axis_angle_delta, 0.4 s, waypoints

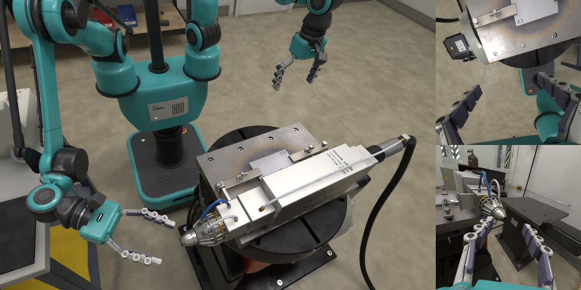R 727 -172 73, 57 80 -18, 81 -59 -5, 68. L 431 333 166, 0 0 -100, 0 -100 0, 116. Camera 928 -163 642, -56 29 -77, 38 92 7

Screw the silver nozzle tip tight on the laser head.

right position: 1.3 2.5 -0.6; rotation: 0.46 0.80 0.38 52.1
left position: 0.0 0.0 0.0
